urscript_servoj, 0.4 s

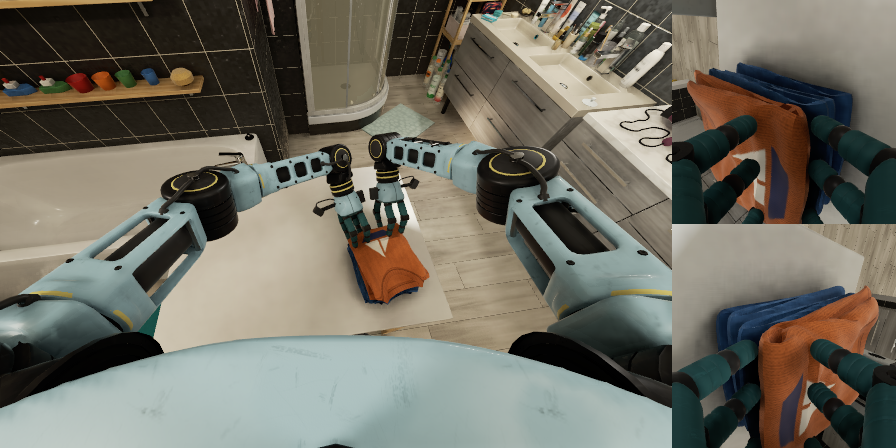R joints 78 12 -112 47 114 -101 -164, 435 -158 91, -64 -14 -76, -72 -26 65, 36, tips 18 -26 131, 19 26 131, -19 26 131, -19 -26 131. L joints 68 1 -94 50 -65 84 64, 402 -61 92, -57 -30 -76, 72 25 -64, 37, tips 19 26 131, 19 -27 131, -19 -26 131, -19 27 131. Torso joints 813. Base. Head 0 60. Camera 122 -1 656, 50 0 -87, 0 -100 0
servoj([1.3537, 0.2050, -1.9627, 0.8272, 1.9841, -1.7615, -2.8656]) # right
rq_move(173) # right
set_thumb([0.018, -0.026, 0.131]) # right
set_index([0.019, 0.026, 0.131]) # right
set_middle([-0.019, 0.026, 0.131]) # right
set_ring([-0.019, -0.026, 0.131]) # right
servoj([1.1895, 0.0227, -1.6372, 0.8685, -1.1313, 1.4620, 1.1225]) # left
rq_move(171) # left
set_thumb([0.019, 0.026, 0.131]) # left
set_index([0.019, -0.027, 0.131]) # left
set_middle([-0.019, -0.026, 0.131]) # left
set_ring([-0.019, 0.027, 0.131]) # left
set_torso([0.813])
set_base([0.000, 0.000, 0.0000])
set_head([-0.0005, 1.0480])

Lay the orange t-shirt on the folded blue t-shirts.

servoj([1.3919, 0.2243, -1.9878, 0.8816, 1.9960, -1.6910, -2.8463]) # right
set_thumb([0.019, -0.026, 0.131]) # right
set_index([0.019, 0.026, 0.132]) # right
set_ring([-0.019, -0.026, 0.132]) # right
servoj([1.2123, 0.0406, -1.6495, 0.9024, -1.1610, 1.4288, 1.1479]) # left
rq_move(172) # left
set_middle([-0.019, -0.027, 0.131]) # left
set_torso([0.814])
set_base([0.000, 0.000, 0.0002])
